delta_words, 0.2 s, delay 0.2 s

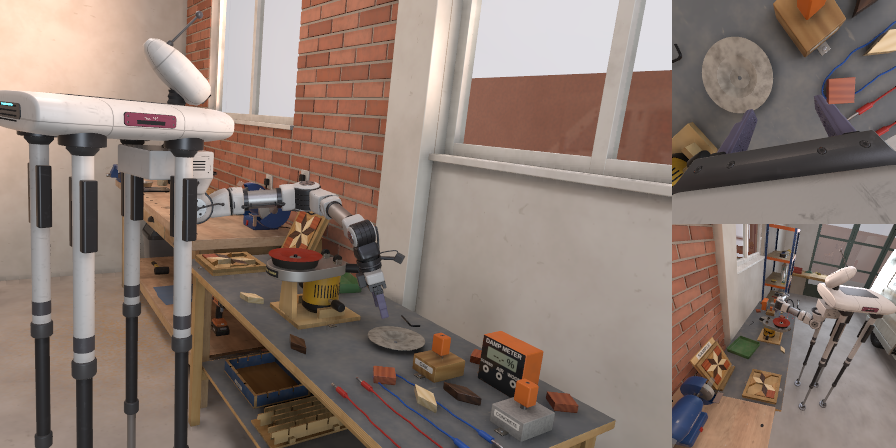R 170 493 1375, 34 94 4, 10 0 -99, 81. Base. Camera 646, 2 19 98, 100 -9 0

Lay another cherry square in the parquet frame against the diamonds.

R right 12 down 56 near 107 cw 7 tipright 1 B500500500
